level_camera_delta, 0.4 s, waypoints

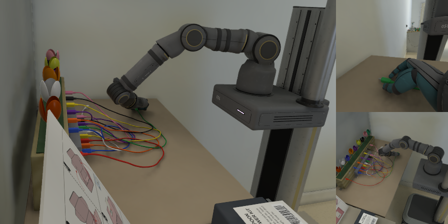R -90 402 1164, -24 64 73, 95 0 31, 10, tips 13 24 105, 13 56 105, 5 37 62. Base. Camera 413, 3 33 94, 100 -10 0

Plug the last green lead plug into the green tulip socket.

R500500500500500500493t499506500i500495500m500500500 B500500500
